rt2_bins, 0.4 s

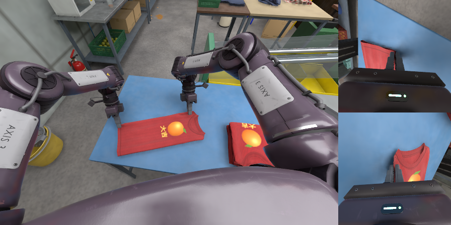R 495 -216 22, -50 1 -87, -87 1 50, 4. L 497 171 22, -50 1 -86, 86 -2 -50, 3. Base. Camera 127 -16 622, 54 -12 -83, -22 -98 0

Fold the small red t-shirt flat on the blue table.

0 127 128 128 128 128 128 214 128 128 128 128 128 128 212 128 128 128
